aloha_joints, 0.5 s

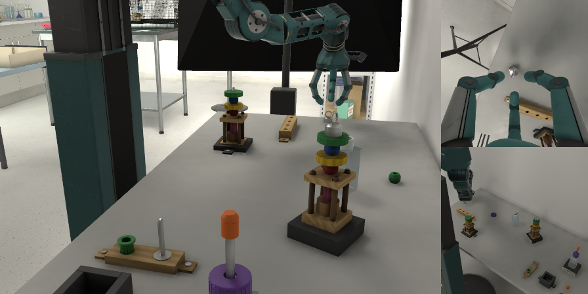R joints -44 29 67 29 -69 131, 410 391 71, 0 -1 -100, -1 -100 1, 41, tips 0 -29 153, 25 14 152, -25 14 152. Torso joints 756. Base. Camera 494 -932 372, -29 90 -33, 95 30 -1
[-0.776, 0.507, 1.174, 0.501, -1.199, 2.291, 0.28, 0.000, -0.029, 0.153, 0.025, 0.014, 0.152, -0.025, 0.014, 0.152, 0.756, 0.000, 0.000, 0.000]

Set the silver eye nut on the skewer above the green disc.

[-0.771, 0.513, 1.133, 0.526, -1.182, 2.243, 0.28, 0.000, -0.029, 0.153, 0.026, 0.014, 0.152, -0.025, 0.015, 0.152, 0.756, 0.000, 0.000, 0.000]
